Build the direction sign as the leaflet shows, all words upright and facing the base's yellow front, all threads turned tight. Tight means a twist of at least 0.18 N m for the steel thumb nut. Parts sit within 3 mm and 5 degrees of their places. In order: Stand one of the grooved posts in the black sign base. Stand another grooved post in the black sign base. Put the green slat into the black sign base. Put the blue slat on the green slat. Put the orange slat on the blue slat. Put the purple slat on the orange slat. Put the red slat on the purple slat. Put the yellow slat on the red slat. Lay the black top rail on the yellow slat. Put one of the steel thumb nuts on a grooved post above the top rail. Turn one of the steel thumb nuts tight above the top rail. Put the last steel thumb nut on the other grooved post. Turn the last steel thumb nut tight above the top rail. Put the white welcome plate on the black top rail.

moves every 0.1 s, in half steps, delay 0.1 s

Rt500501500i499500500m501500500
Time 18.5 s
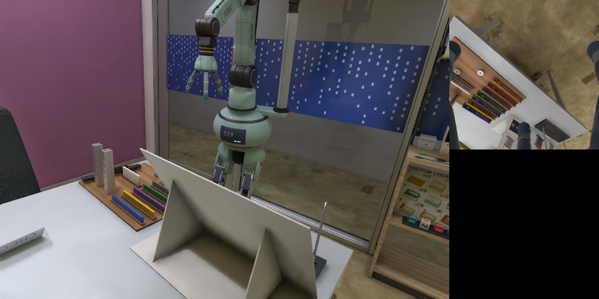C520 R485537537500600499592500461142t500418647i571541647m429541647e522432603

R485500500500498500500t500512500i490494500m510494500
R463500500500496500500
R438500501500494500500t500510499i491495499m509495499
R418500502500490500500t500506499i491495499m509495499
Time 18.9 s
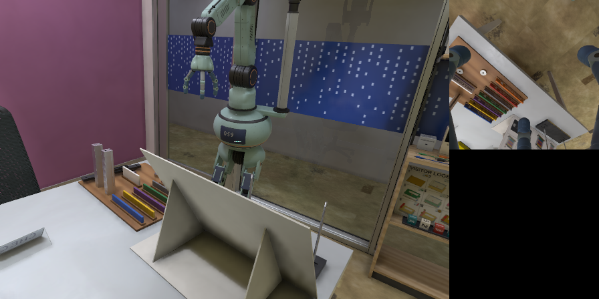C520 R477537538500600499593500464123t500431647i560535647m440535647e520432601

R405502502500488500500t500505500i490494500m510494500
R401502503501490502500t500505500i490494500m510494500
R401506503501490502500t500506500i489494500m511494500
R401510501501488502500t500508500i490494500m510494500
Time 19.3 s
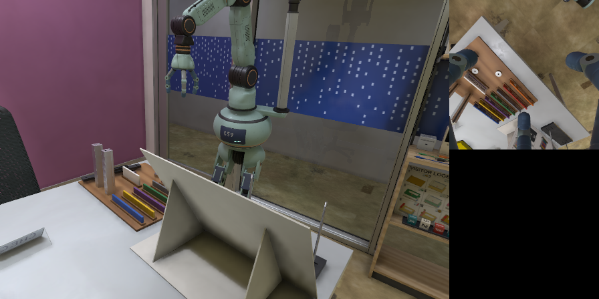C520 R456537538501600500596499472099t500438646i548528647m452528647e510436593

R401518501501488502500t500509500i490494500m510494500
R403526502501488502500t500509500i490494500m510494500
R407532503501488502500t500509500i490494500m510494500
R409540503501488502500t500508500i490494500m510494500
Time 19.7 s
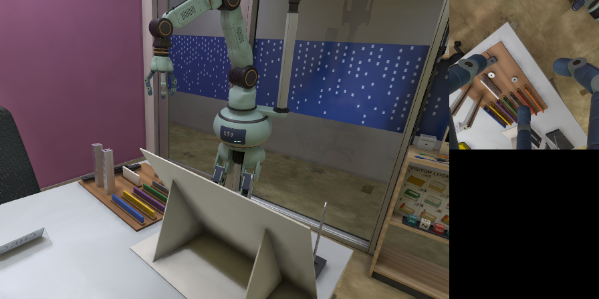C520 R435542539501600500598499481073t500449646i536520647m464520647e497442586

R411546500501488502500t500512500i491495500m509495500
R413552500499490502500t500512500i495498500m505498500
R417552500499490502500t500512500i497498500m503498500
R424550503501490502500t500503499i494497498m506497498
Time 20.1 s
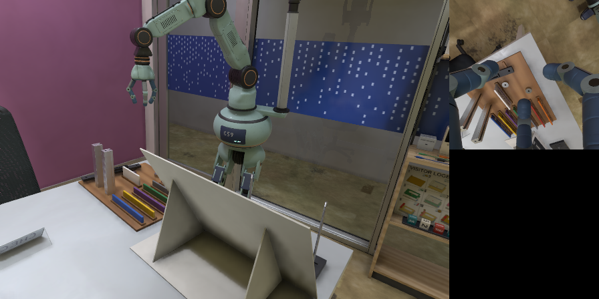C520 R416553539501600500599499489051t500463647i528516647m472516647e482452581

R438542501501490502500t500513496i480488492m520488492
R454530500t500505499i495497498m505497498
R473516499499496502500t500514497i488493495m512493495
Rt500497502i511507504m489507504
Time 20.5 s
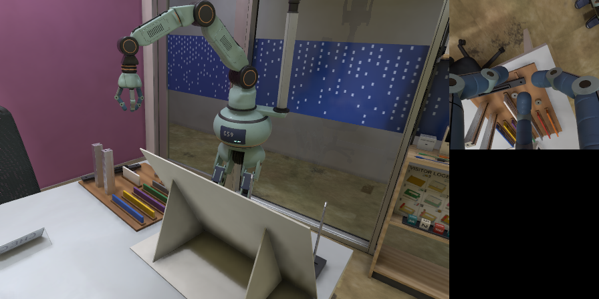C520 R406560540500600500600500494026t500474644i516509642m484509642e474460578

R500502500
hold
Rt500498501
Rm498501501 B503502499
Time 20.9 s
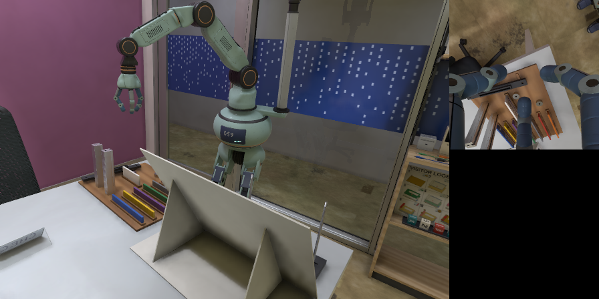C520 R406560540500600500600500494045t500469646i526515646m474515646e474460578

B509506498
B518511495
B528516493
B537522490
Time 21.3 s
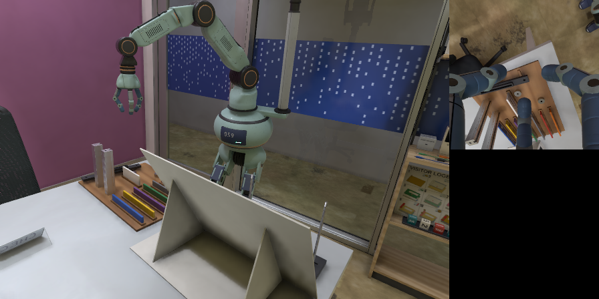C520 R406560534500600500600500493046t500469647i526516646m473516647e474460571

B544526488
B549529487
B553532486
B556533485
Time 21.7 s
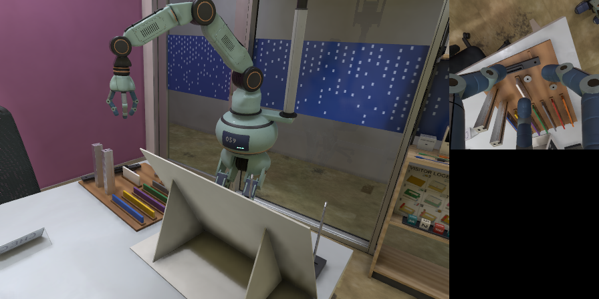C520 R406560514500600500599500489046t500469647i526516646m473516647e476460549

B558534485
B558534485
B556533485
B553531486
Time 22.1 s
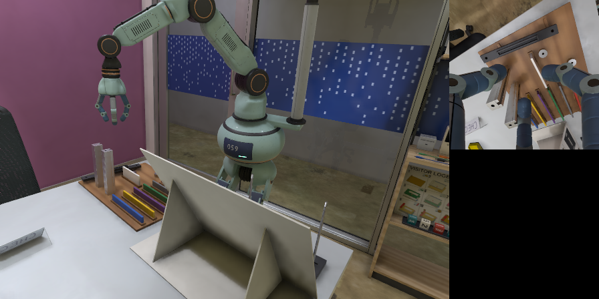C520 R405560491500600500599500485046t500469647i526516646m473516647e476460523

B548528488
B541525489
B534521491
B525515493
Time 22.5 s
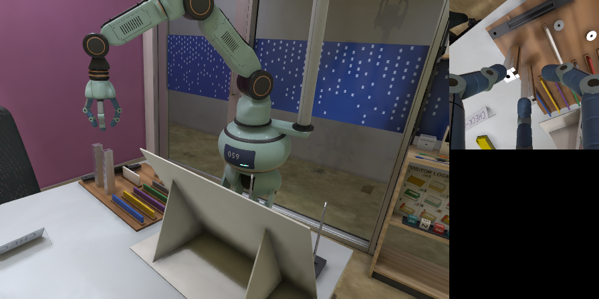C520 R403560473500600500598500481046t500469647i526516646m473516647e476460503

B517510495
hold
hold
hold
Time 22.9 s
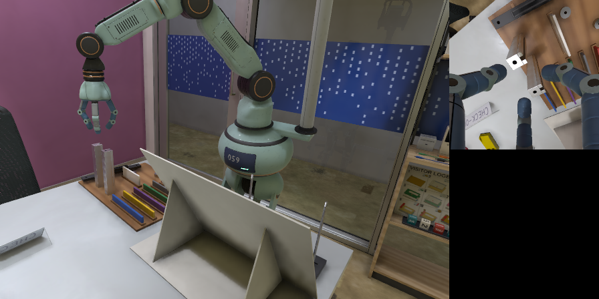C520 R403560469500600500598500480046t500469647i526516646m473516647e476460498

hold
hold
hold
hold
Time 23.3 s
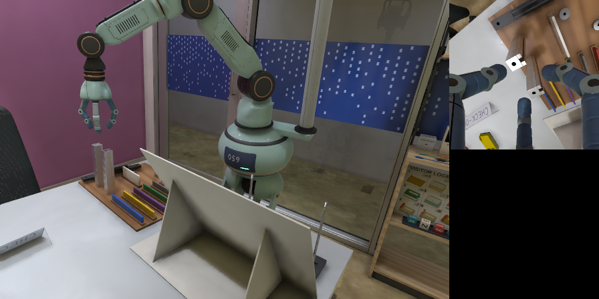C520 R403560470500600500598500480046t500469647i526516646m473516647e476460498

hold
R493514498
R488530495
R489536497
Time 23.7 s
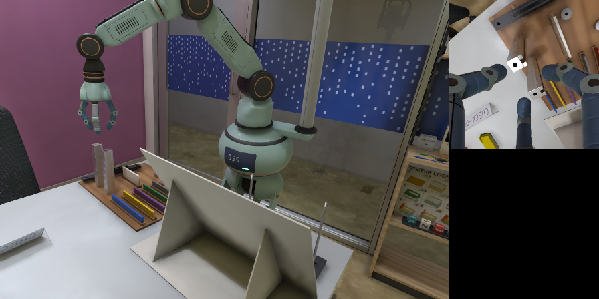C520 R402563469500600500598500480046t500469647i526516646m473516647e474462498

R493530498
R498518499
R500506500
hold
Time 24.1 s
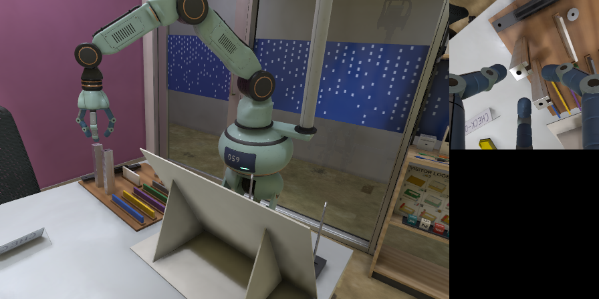C520 R401567469500600500598500480046t500469647i526516646m473516647e472464497

hold
R500520500
R500542500
R500552500
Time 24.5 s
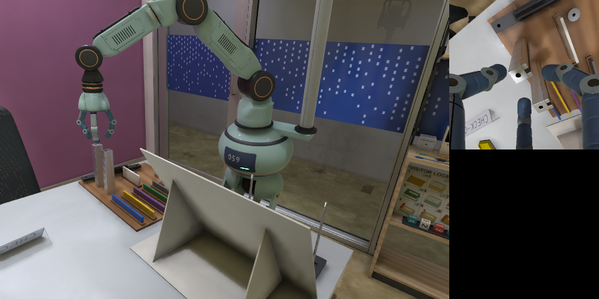C520 R401572469500600500598500480046t500469647i526516646m473516647e471466496

R500548500
R502544499
R502538499
R500524500
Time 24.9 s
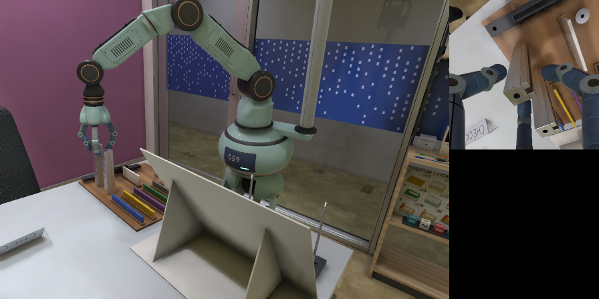C520 R401581469500600500598500480046t500469647i526516646m473516647e468471495

hold
hold
Rt500506500i496497500m505496500
Rt500512500i491494500m511493500
Rt500511500i491494500
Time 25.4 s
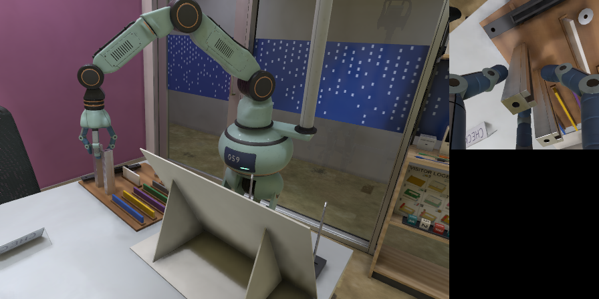C520 R401582469500600500598500480036t500475647i523513646m477513647e468471495

Rt500503499i497498499m504498498
Rt500508497i490494496m511494495
Rt500514493i484491491m517490490
Rt500517492i481489489m520487488
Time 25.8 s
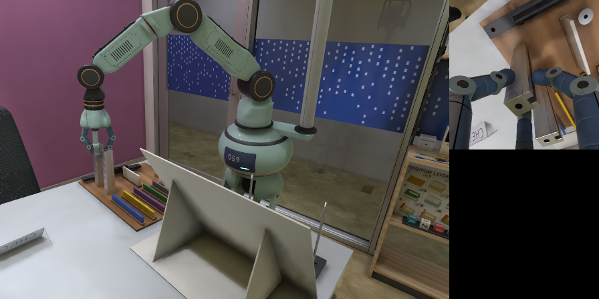C520 R401582469500600500598500480020t500481646i514508644m485510645e468471495

Rt500513494i487493493m515489491
Rt500510496i492496496m511490494
hold
Rm510489494
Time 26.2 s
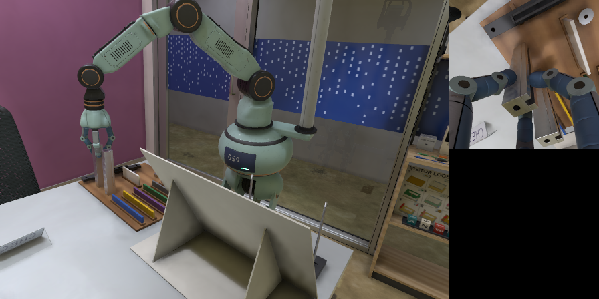C520 R401582469500600500598500480019t500481646i513507644m485510645e468471495

Rt500511495
hold
R500498500
R500486500
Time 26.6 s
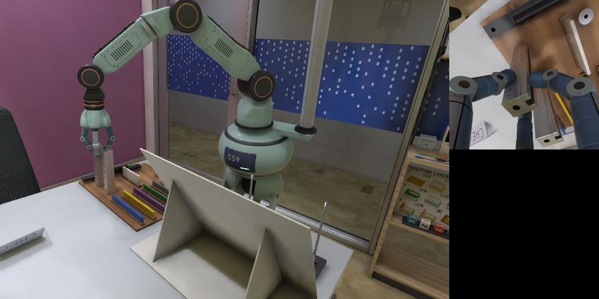C520 R401582469500600500598500480019t500481646i513507644m485510646e468471495

R500474500m510488493
R500470500
R502470501t500512495i492495496m511487493
R500458500499506498500t500514493i491494494m513486491
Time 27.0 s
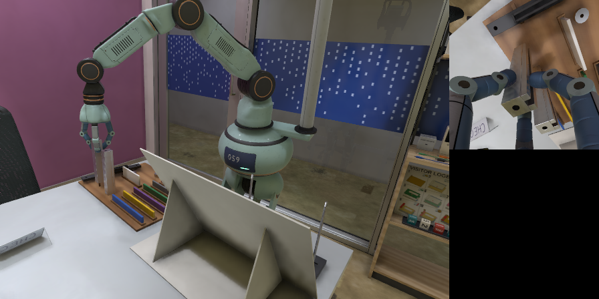C520 R401577469500600500598500480019t500481646i512507644m484509646e470468496

R498440501499512498500t500515492i489493493m515485489
R500420500500520500500t500516492i489492493m516485489
R500402500500524500500
R500394500502526499500
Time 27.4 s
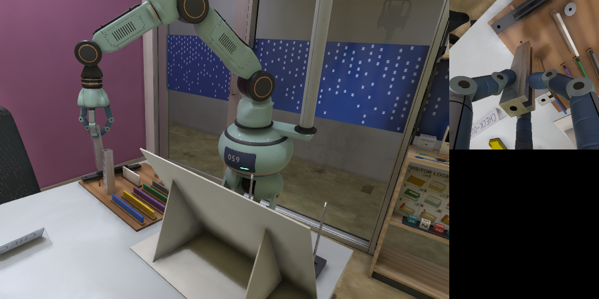C520 R401560469500600500595500467018t500481646i511506643m484509646e475461498

R500394500502526499500
R513394494500530500500
R530402488500532500500
R558424478499534498500i490493495m516484489
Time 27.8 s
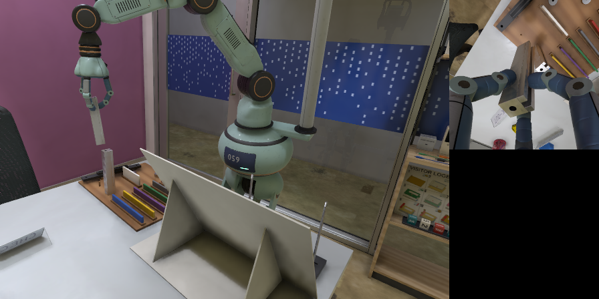C520 R404537468499600500585500448018t500481646i511506643m484509646e482454500

R581448469501534498500
R594472465502530499500
R599490462500528500500t499517491i491493494m516484489
R603498461499528498500
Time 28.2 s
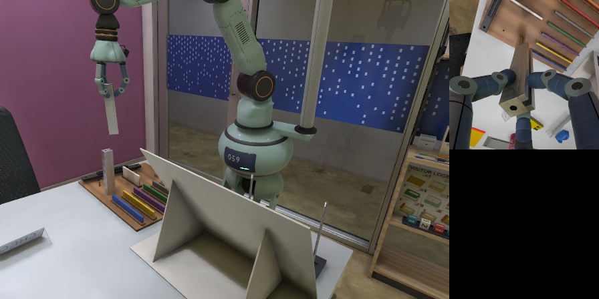C520 R423530460499600500570500429018t500481646i511506643m484508646e496444501

R602500463499526498500
R603500461499526498500
R603498461500526500500
R602498463500526500500
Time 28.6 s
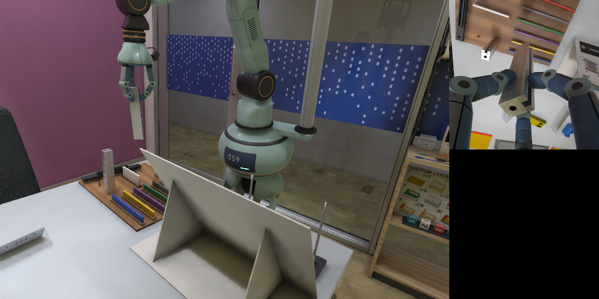C520 R446530452499600500555500416017t500481646i511506643m483508646e509438503

R600500464499526498500
R599500462499526498500i492494495
R599498462499526498500
R601498461499526498500
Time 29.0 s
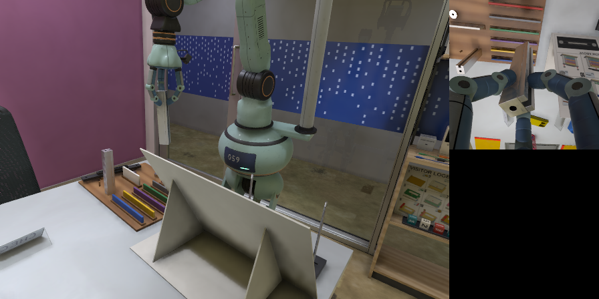C520 R467530444499600500537500407018t500481646i511506643m483508646e519435506

R603500461499526498500
R601500461499526498500
R601498461499526498500t499517491i493494495m516483488
R601498461499526498500
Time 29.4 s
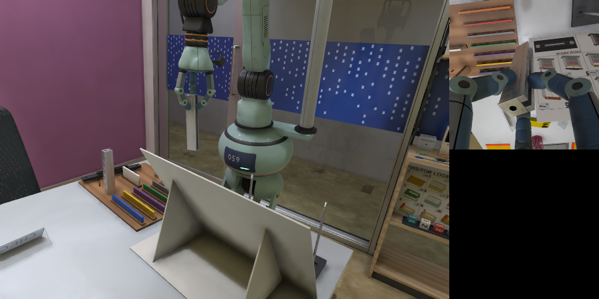C520 R490530435499600500518500402018t500481646i511506643m483508646e524434507

R601500461499526498500
R601500461499526498500t499516492i494494496
R599500462499526498500
R590500464499524498500
